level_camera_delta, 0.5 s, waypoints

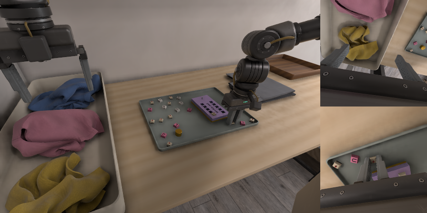R 286 403 458, 0 100 0, -97 0 -23, 14. L -215 171 292, 0 100 0, 91 0 41, 110. Camera 423, 1 59 81, 100 -1 0

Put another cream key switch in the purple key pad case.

R464460524500490500486 L500500500
